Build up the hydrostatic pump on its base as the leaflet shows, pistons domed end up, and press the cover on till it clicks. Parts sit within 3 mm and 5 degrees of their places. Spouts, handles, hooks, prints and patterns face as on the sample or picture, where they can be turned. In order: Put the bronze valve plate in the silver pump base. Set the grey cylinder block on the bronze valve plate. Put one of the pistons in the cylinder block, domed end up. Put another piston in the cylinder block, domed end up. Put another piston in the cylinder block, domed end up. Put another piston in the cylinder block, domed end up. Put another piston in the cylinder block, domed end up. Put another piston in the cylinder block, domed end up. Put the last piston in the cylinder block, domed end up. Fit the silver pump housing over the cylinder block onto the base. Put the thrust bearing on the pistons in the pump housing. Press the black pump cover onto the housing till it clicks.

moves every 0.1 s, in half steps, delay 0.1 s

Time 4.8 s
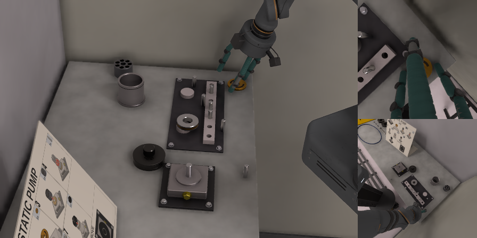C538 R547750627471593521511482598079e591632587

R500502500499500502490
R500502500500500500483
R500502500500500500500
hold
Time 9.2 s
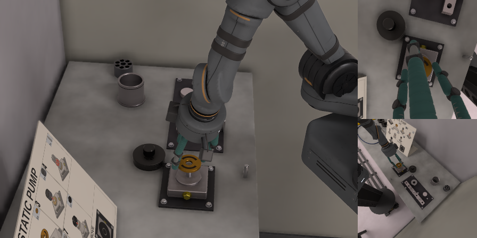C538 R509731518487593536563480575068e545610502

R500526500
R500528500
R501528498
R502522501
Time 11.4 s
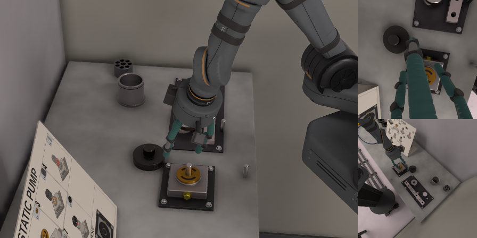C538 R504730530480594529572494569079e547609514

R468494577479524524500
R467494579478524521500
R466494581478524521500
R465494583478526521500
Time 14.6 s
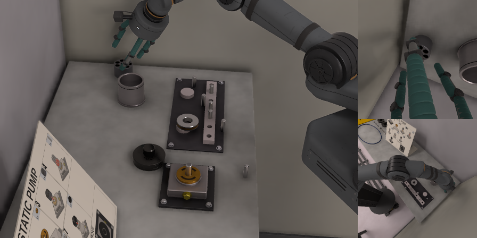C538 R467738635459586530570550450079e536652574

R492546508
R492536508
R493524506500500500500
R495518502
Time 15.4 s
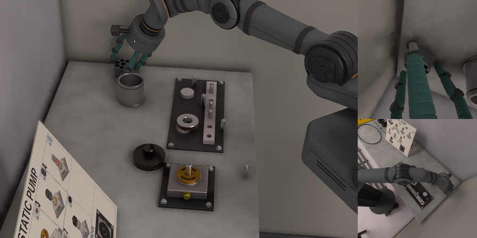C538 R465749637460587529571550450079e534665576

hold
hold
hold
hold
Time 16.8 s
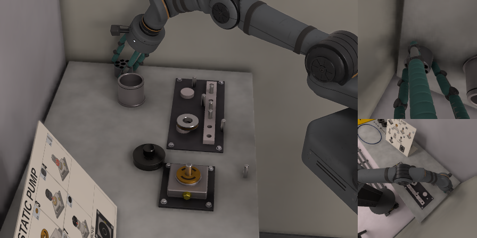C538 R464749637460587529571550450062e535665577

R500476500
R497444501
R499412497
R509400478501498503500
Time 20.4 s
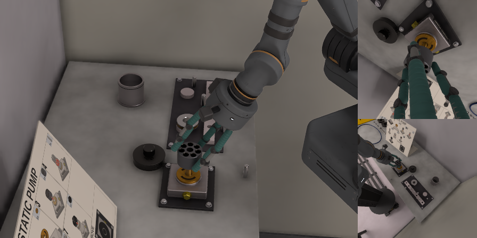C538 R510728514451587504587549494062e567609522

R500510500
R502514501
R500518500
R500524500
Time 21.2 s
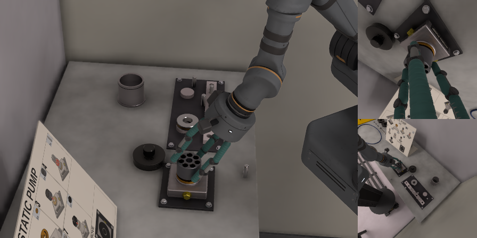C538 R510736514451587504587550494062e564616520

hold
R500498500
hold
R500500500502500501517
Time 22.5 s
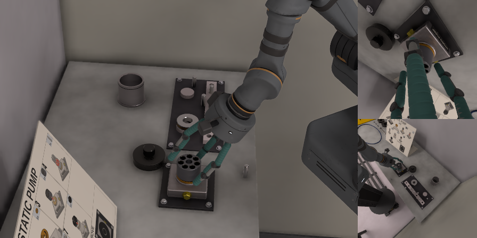C538 R510736514450587504586550495079e564616520

R508430518500500500460e551450539
R522448550499500491460e549458553
R535478582498500484460e531470561
R542504598498500480460e512484559
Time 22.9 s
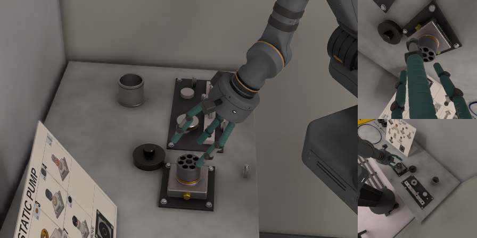C538 R513724519452588504588548495073e573607527

R542520598498500478461
R534520579500500480500
R525516558500500485500
R521514548501500487500
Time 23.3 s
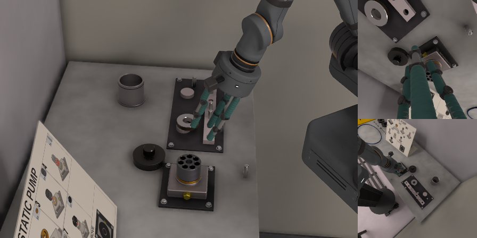C538 R522727540467594501594533494034e573604540

R521514548503500488500
R529516566502500486500e480504526
R538522585500502480500e477508540
R543528594499502476500e465516546
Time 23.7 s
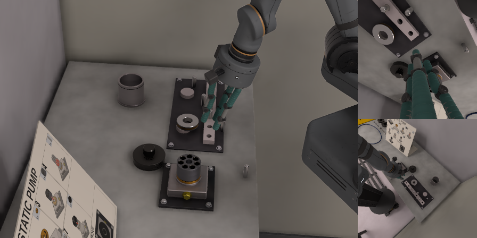C538 R527730552477597501597523494026e569605546

R538532581500500474500e458522543
R526534552502500475500
R516530528501500477500
R506518511502500484500
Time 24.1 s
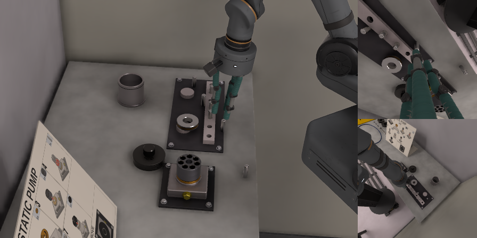C538 R534735566492600499600508494026e562608553

hold
hold
R500500500
hold
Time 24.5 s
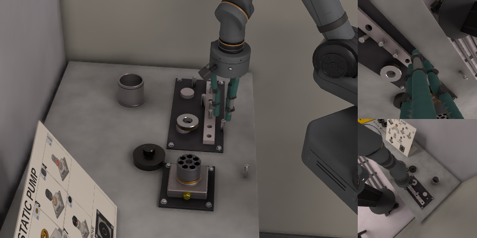C538 R535738568500600500600500493026e558611554

R500508500
R500516500501500498500
R502524501
R500528500
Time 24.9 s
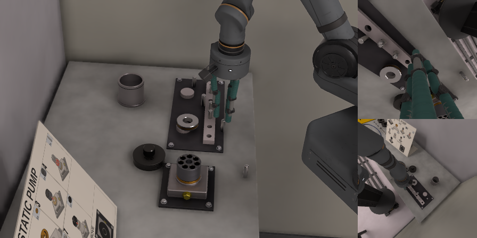C538 R535739568500600500600500494027e556612554

R500524500
R500516500
R500510500
hold
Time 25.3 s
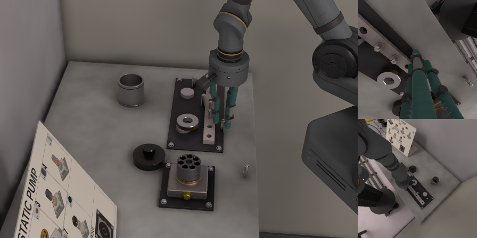C538 R535744568500600500600500493026e553615556

R500500500
R500498500500500500480
hold
hold
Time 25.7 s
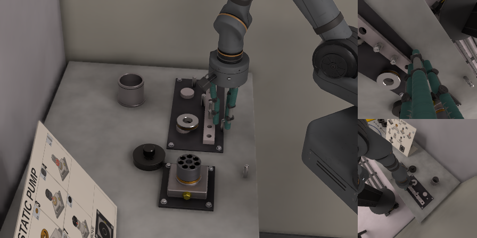C538 R535745568500600500600500493022e552615557

hold
hold
hold
hold
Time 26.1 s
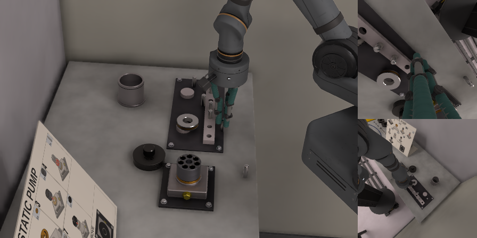C538 R535745568500600500600500493011e552615557

hold
hold
hold
R499488497
R497472492
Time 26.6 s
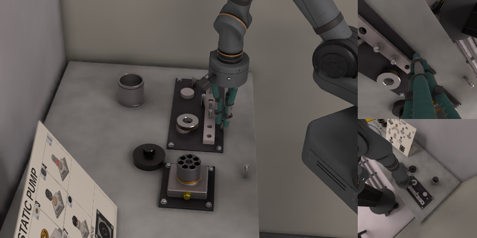C538 R535745568500600500600500493010e552615557

R487456473
R478446450
R466448427
R459458411500500500500
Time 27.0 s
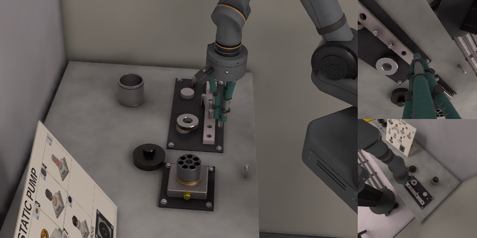C538 R532735560500600501600500493010e557609549

R455466405
R454468403
R454468403
R455468405
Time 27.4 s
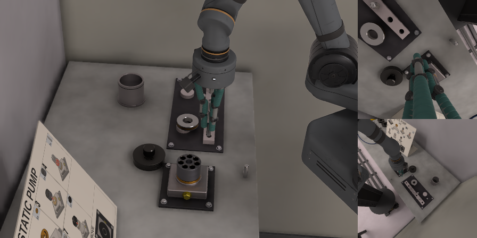C538 R522727540500600501600500493010e556605533

R455468405
R455468405
R457478411
R465490423
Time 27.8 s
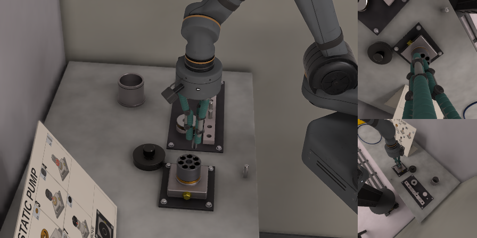C538 R512720520500600501600500493010e555604520

R476508449
R487518475
R496514494
R500504500
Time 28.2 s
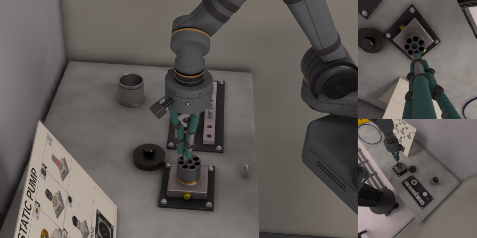C538 R507722510500600501600500493010e550606513

hold
hold
R499508502498500499500
R499514502
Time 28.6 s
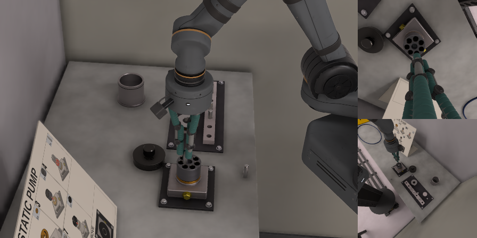C538 R507722510500600500600500493010e550606513

R499516502498500499500
R500516500
R500518500
R500520500
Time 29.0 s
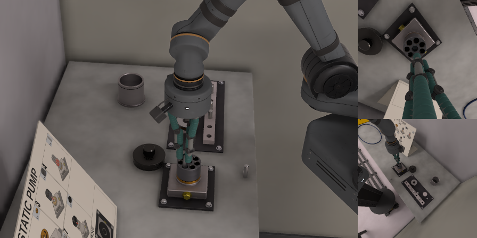C538 R507726510501600499600499493010e547608513

R500522500
R500522500
R500518500
R500512500
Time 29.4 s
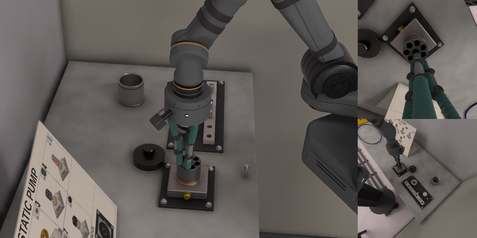C538 R507730510501600499600499493010e544610513

R500506500
hold
hold
R500500500500500500516
hold
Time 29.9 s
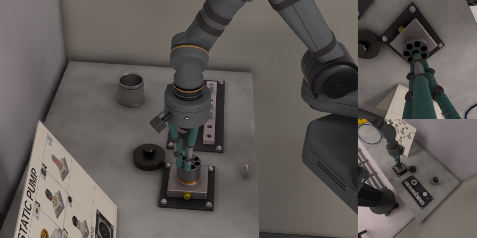C538 R507731510500600499600500493010e543610513

hold
hold
hold
hold
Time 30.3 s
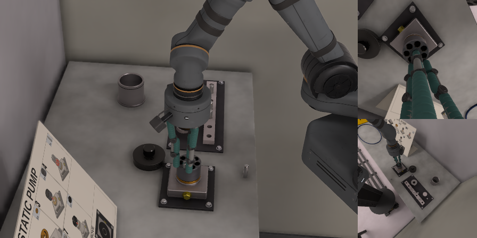C538 R507731510500600499600500493026e543610513

R500494500
R500482500
R507462503
R519442506
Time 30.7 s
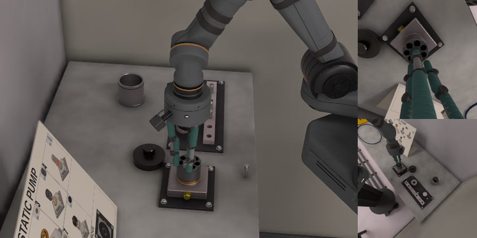C538 R507730510500600499600500493027e544609513

R544450514500494500500
R576484525501484498500
R595516533501476498500
R598530535500474500500
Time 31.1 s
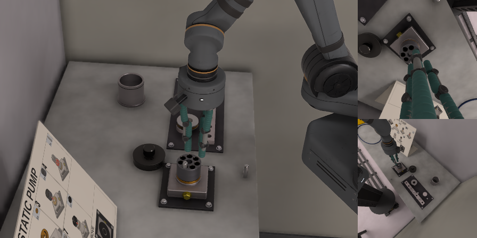C538 R517721513500600500600500499027e556603516

R585530529500478500500e531494535
R563524520501484498500e522502542
R547520517501488498500e519508538
R541518515499488497500e519510532
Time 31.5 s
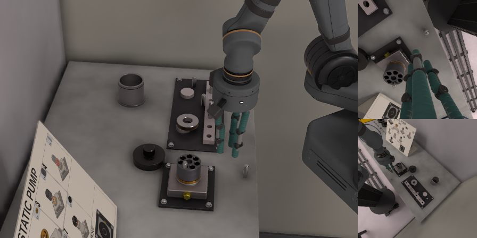C538 R534727519500600500599500515027e564602523

R540520513498486499500e517510527
R543534511498482499500e503516519
R540544513500478500500e495528511
R525540508500474500500e491530505
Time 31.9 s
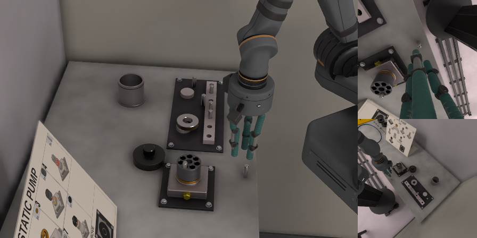C538 R544732522500600500597500526027e567604528

R510528502500476500500e490520498
R503514499498486499500e489512500
Re500504504
R500500500500500500500
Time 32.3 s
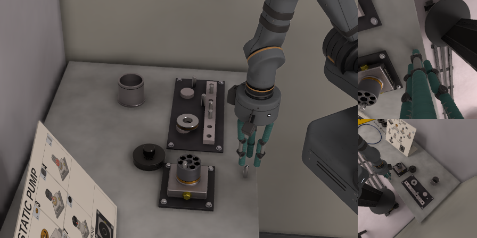C538 R547739523500600500591500541027e565609528

hold
hold
R493508501
R491516505
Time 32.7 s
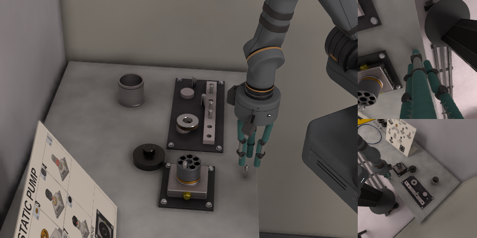C538 R547739523500600500591500541027e565609528

R494524504e488522502
R497526503e495522502
R499522502e495522502
R500516500e497516501
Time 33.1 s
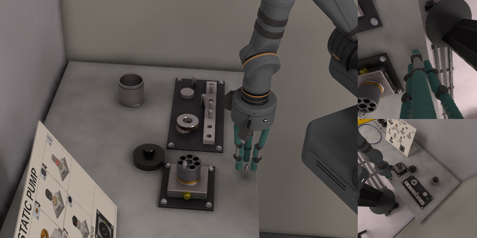C538 R546744524500600500591499541027e562614528

Re500510500
hold
R498500499
R500500500500500500480
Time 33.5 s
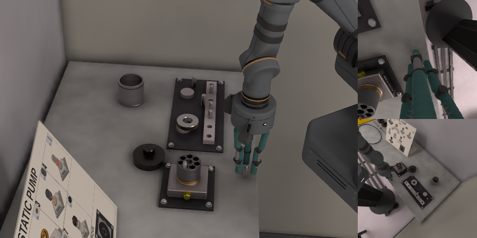C538 R546746524500600500591500541027e562615528

R500500500
hold
hold
hold
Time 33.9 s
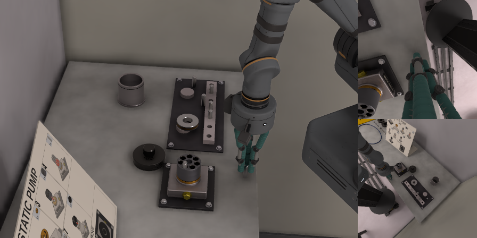C538 R546746524500600500591500541012e562615528

hold
hold
hold
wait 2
R500486500
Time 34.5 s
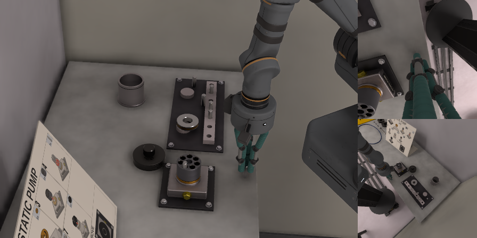C538 R546746524500600500591500541010e562615528

R496470498e530482511
R485448494500496500500
R469428487500492500500
R447424478500484500500
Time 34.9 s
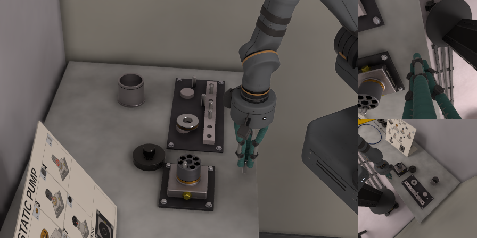C538 R544740523500600500591500542010e567611530

R429428468501476498500
R418432463501472498500
R413436464500472500500
R415442464499472502500
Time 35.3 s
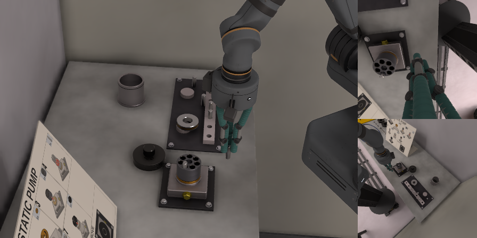C538 R531724518500600500583500555010e569607530

R419452466500472500500
R435488473500472500500
R456526481502472501500
R478538491501472503500
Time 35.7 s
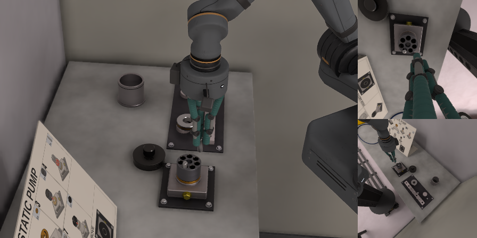C538 R514715511501600500570499571010e561608525

R493532497499474502500
R500518500499484502500
hold
hold
